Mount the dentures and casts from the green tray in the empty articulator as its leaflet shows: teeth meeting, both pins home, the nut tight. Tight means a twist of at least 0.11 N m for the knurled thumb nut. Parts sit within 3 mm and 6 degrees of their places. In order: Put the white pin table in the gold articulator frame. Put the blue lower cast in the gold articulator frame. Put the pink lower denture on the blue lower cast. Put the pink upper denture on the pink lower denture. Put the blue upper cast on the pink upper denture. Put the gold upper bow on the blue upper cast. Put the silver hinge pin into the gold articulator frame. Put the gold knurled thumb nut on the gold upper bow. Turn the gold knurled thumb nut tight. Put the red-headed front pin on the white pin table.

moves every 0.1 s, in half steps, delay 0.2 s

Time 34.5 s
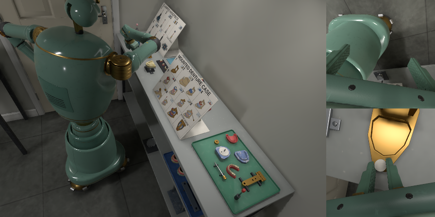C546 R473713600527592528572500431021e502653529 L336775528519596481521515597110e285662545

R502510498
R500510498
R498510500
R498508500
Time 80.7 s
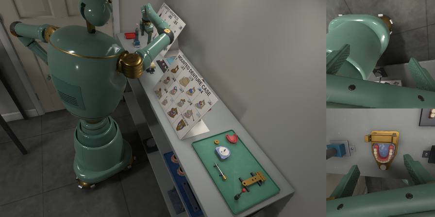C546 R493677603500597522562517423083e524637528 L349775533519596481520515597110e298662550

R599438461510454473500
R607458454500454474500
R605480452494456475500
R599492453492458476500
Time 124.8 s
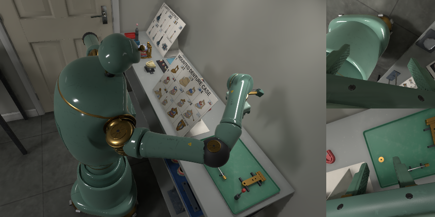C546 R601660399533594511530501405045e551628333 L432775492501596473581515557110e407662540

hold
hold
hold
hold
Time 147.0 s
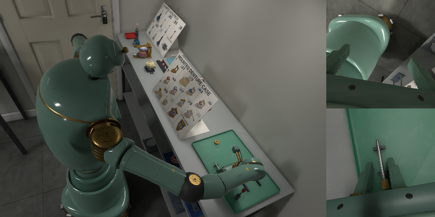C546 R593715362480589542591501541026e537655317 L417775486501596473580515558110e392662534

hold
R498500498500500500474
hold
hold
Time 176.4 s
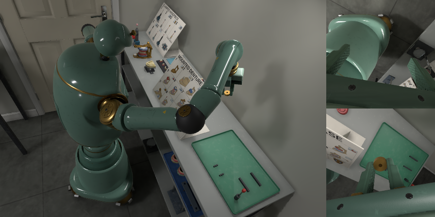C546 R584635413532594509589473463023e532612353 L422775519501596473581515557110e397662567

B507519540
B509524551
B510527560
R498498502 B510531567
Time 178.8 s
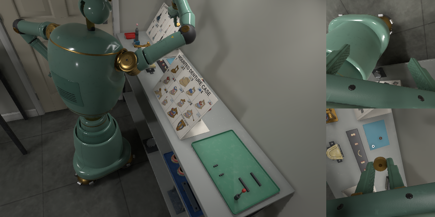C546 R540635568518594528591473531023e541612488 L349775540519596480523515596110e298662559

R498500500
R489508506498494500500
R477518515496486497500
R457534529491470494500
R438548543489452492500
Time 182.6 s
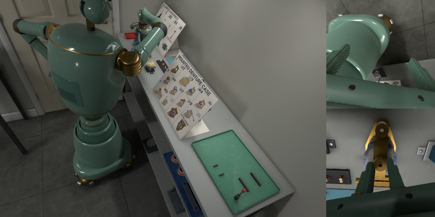C546 R485694605500600501440499580023e510635538 L349775540519596480523515596110e298662559

hold
R498506500500530500500
R498506500500566500500
R498506500502590500500
R496506499502604500500
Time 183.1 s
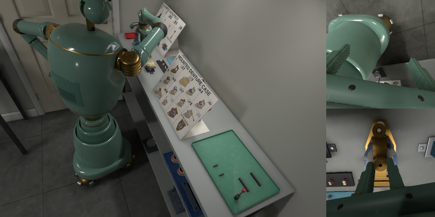C546 R485695605500600500460500592023e510635538 L349775540519596480523515596110e298662559

R496506499502610500500
R498506500502612500500
R498506502502612500500e504518501
R498506502502612500500
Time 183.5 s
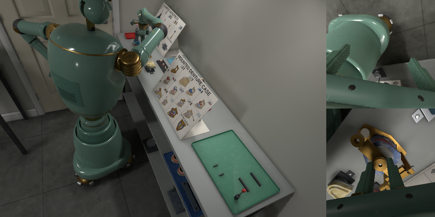C546 R485695605501600500536499593023e510636538 L349775540519596480523515596110e298662559

R498506502502612500500
R498506500502612500500
R498506500502612500500
R498506502502612500500
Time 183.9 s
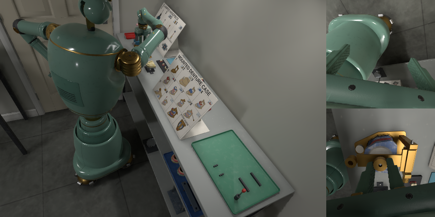C546 R484695605500600500593499537023e511638538 L349775540519596480523515596110e298662559

R500506502502612500500
R500506502502612500500
R500506502502610500500
R500504502502610500500
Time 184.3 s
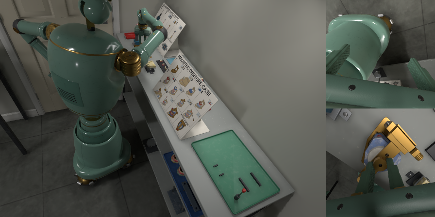C546 R484695605500600500590500457023e511640539 L349775540519596480523515596110e298662559

R500504502502612500500e504524499
R500504502502612500500
R500504500502614500500
R500504500502614500500
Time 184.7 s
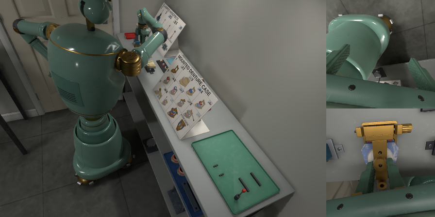C546 R484695605500600500532500405023e511644539 L349775540519596480523515596110e298662559

R500504500502612500500
R500504500502612500500
R498504500502612500500
R498504500502610500500
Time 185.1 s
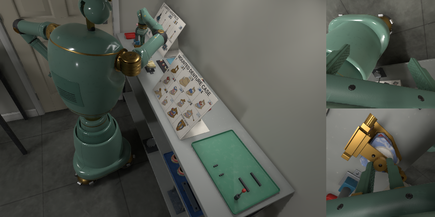C546 R484695605500600500461500408023e511646539 L349775540519596480523515596110e298662559

R498504500502598500500
R498504500502580500500
R498504500500548500500
hold
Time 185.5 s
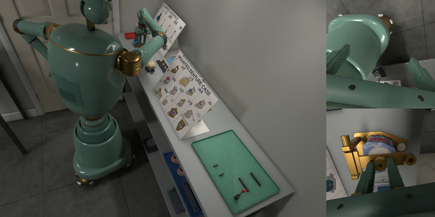C546 R484695605500600501406501465023e511649539 L349775540519596480523515596110e298662559

hold
R500500500
hold
hold
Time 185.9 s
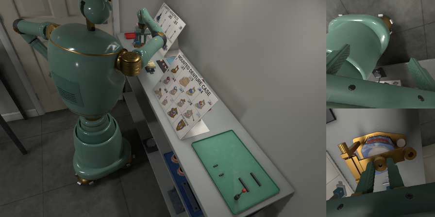C546 R484695605500600500404500472023e511650539 L349775540519596480523515596110e298662559

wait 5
R500498500500500500512
R500500500
R498502498
R498502498502480500500
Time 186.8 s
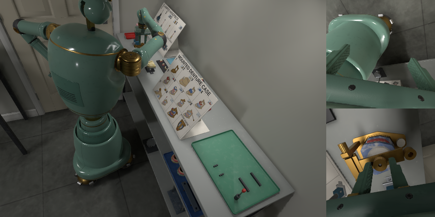C546 R484695605500600500404500472035e511650539 L349775540519596480523515596110e298662559

R500500498500446500500
R500500500500414500500
R498500500498394500500
R500500498498386500500
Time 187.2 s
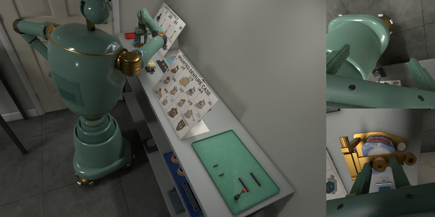C546 R484696605500600500415500448035e511649539 L349775540519596480523515596110e298662559

R500498498498382500500
R500500498498382500500
R500500498500382500500
R500498498500382500500
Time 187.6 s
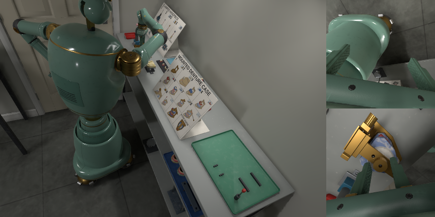C546 R484696605500600500482500402035e511645539 L349775540519596480523515596110e298662559

R500498498498382500500
R500498500498382500500
R500500500498382500500
R500500498498382500500e500496500
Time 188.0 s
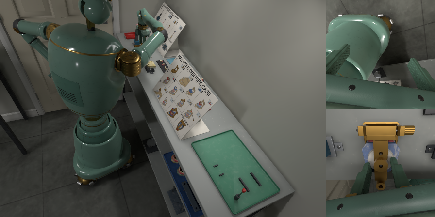C546 R484696605500600501572500431035e511641539 L349775540519596480523515596110e298662559

R500500498498382502500
R500500498498382502500
R502498500500382500500
R500498500500380500500
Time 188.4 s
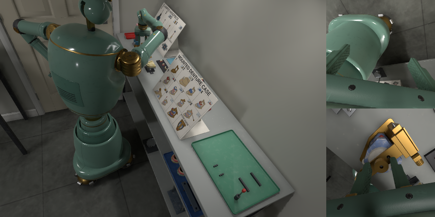C546 R484696605500600500599500511035e511640539 L349775540519596480523515596110e298662559

R500498498498380500500
R500500498498382500500
R500500500498382502500
R500498500498382502500
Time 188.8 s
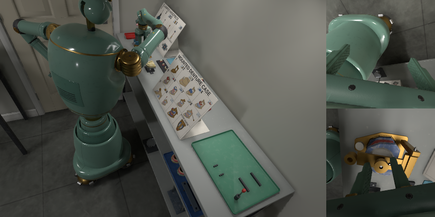C546 R484696605501600501555499584035e510637538 L349775540519596480523515596110e298662559

R500498500500382500500
R500500498500382500500
R502500498498382500500
R502498500498390500500
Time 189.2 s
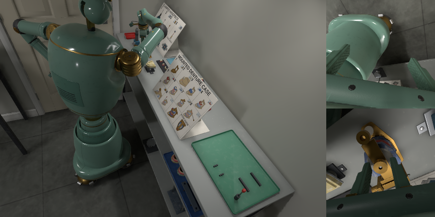C546 R484696605500600501471499596035e510635538 L349775540519596480523515596110e298662559

R500498500498406500465
R498500498498436500500
R500500498500472500500
hold
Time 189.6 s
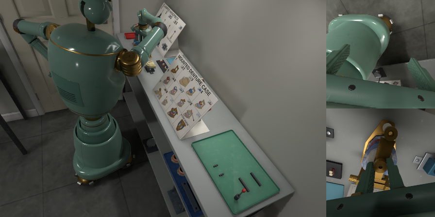C546 R484696605500600501418500557023e509634538 L349775540519596480523515596110e298662559

hold
R500500500500520500500
R500502498500552500500
R500504498500580500500
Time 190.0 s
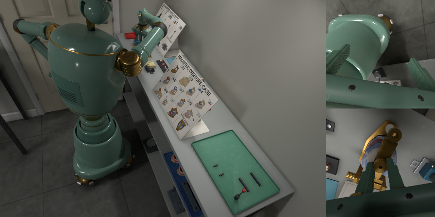C546 R484696605500600501419500559023e510634538 L349775540519596480523515596110e298662559

R500506498500600500500e504516501
R500508498502610500500
R500508498502614500500
R500508498502614500500
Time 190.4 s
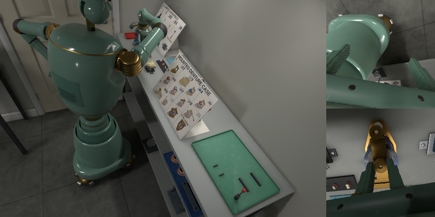C546 R484696605500600501474499597023e510636538 L349775540519596480523515596110e298662559

R500506500500614500500
R500506500500614500500
R498506500502614500500
R498506498502614498500
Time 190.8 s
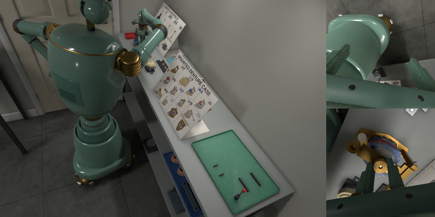C546 R484696605500600500554500584023e510637538 L349775540519596480523515596110e298662559

R500506500502614498500
R500506500502612500500
R500506500502612500500
R498506500502612500500
